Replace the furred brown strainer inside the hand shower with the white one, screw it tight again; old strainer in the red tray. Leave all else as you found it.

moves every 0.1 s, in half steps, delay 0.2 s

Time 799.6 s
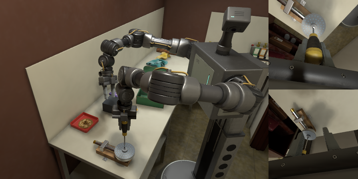C532 R469662482509592462563524574046e506592552 L493666422500600500600500507029e527576376

L502504500500428500500e498504500
L502508500
L500506500502494500500
L500504500
L500504500500500500500
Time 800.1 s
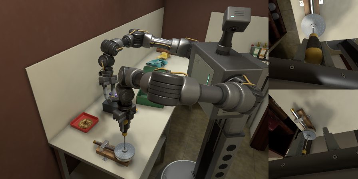C532 R469662482509592462563524574046e506592552 L493667422500600500570500571029e527577375

hold
hold
L500504500500544500500
L500504500500588500500
L500504500500616500500e504480509
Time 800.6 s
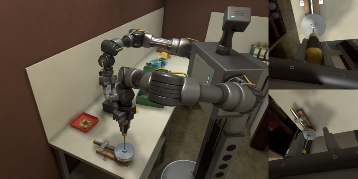C532 R469662482509592462563524574046e506592552 L493667422500600500570500571029e527577375

L498504500500616500500
L498504500500618500500
L498504500500618500500e505478513
L500504500500618500500
L500504502500616500500
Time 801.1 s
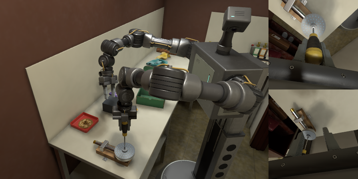C532 R469662482509592462563524574046e506592552 L493667422500600500600500495029e528573377

L500506502500616500500
L498508502500614500500e503480518
L500508500500588500500
L500508500500564500500e501498504
L500508500500546500500e497512494
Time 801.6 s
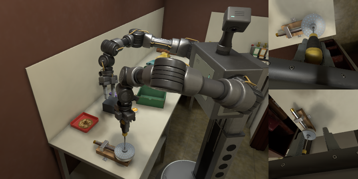C532 R469662482509592462563524574046e506592552 L493667422500600500552500415029e529568380

L498508500500542500500e497512494
L500508500502542500500e498504498
L500508500502542500500
L500508500500542500500
L500508502500540500500e498506498
